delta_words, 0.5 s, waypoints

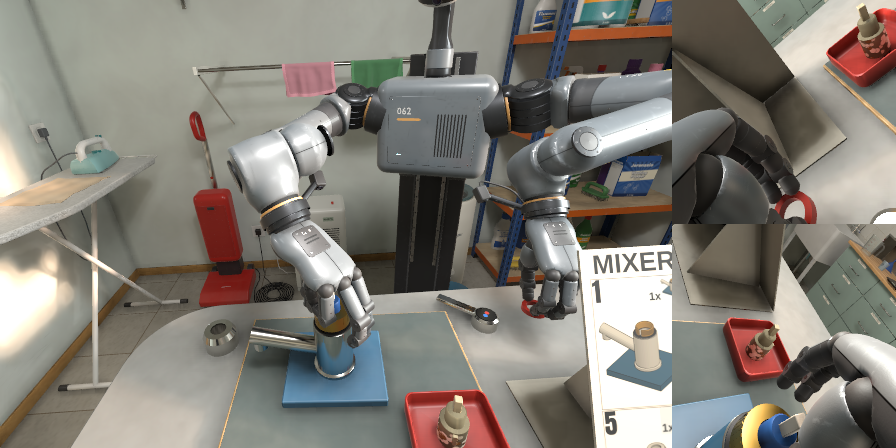R -16 313 331, 1 100 -1, 69 -1 -73, 79, tips 13 -2 123, 28 93 125, 6 93 125, -13 40 67. L 309 366 402, 0 100 0, -4 0 100, 19, tips 17 -27 123, 25 -61 123, 6 -65 124, -13 -42 57. Base. Camera 453, -2 46 89, 100 4 0

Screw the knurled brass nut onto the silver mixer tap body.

R right 2 away 6 tipaway 1 ccw 41 close 2t505502501i500500500m500499500r500500499 L right 3 tipaway 0 close 14t502488496i500505498m500508497r500501501 B500500501
